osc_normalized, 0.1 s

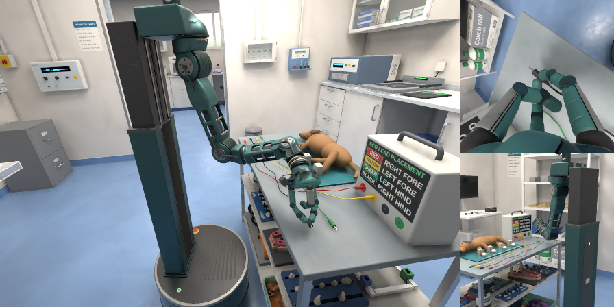R 454 -314 57, 10 -53 -84, -15 83 -54, 18, tips 0 29 106, 10 6 155, -10 6 155. Base. Camera 266 -830 518, -8 91 -42, 100 6 -5

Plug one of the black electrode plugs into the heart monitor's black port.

[0.020, -0.012, 0.001, -0.050, -0.008, 0.042, 0.78, 0.000, 0.000, 0.000, 0.000, 0.000, 0.000, 0.000, 0.000, 0.000, 0.000, 0.000, 0.000]
